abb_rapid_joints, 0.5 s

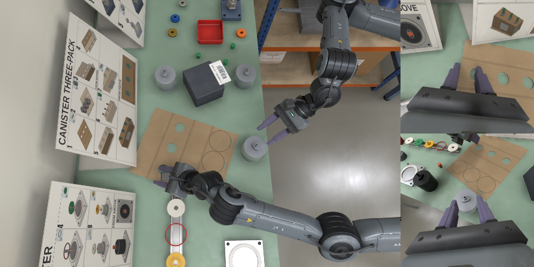R joints 80 27 -70 115 -73 -35 -52, 526 23 121, 58 42 -70, 59 -81 0, 44. L joints 71 13 -44 38 -42 -34 -121, 841 175 41, 70 -16 -70, -22 -98 0, 37. Torso joints 327. Base. Camera 722 328 954, 1 -32 -95, -99 -11 3
T_ROB_R: MoveAbsJ [80.3,27.4,-70.2,114.6,-73.3,-34.7,-51.6], vmax, fine, tool0;
T_ROB_R: g_MoveTo 43.9;
T_ROB_L: MoveAbsJ [70.6,13.5,-43.9,38.3,-41.9,-33.7,-120.5], vmax, fine, tool0;
T_ROB_L: g_MoveTo 36.7;
Set_torso [327.0];
Set_base [0.0,0.0,0.0];

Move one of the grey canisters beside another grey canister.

T_ROB_R: MoveAbsJ [77.9,24.7,-72.9,107.3,-64.8,-34.8,-62.4], vmax, fine, tool0;
T_ROB_R: g_MoveTo 23.9;
T_ROB_L: MoveAbsJ [71.3,10.7,-45.1,30.5,-37.8,-29.6,-124.6], vmax, fine, tool0;
Set_base [0.1,-0.1,0.0];
